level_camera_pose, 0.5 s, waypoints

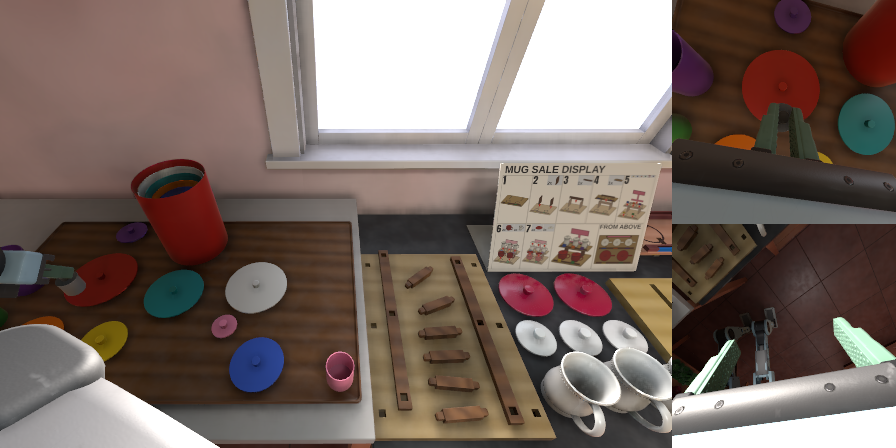R 355 238 -26, 0 100 0, 92 0 -40, 110. L -507 449 345, 1 84 55, 100 1 -2, 14. Base. Head 24 43. Camera 554, 0 69 73, 100 0 0
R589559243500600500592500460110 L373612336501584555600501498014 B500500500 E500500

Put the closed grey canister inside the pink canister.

L410610333531584545582500443010
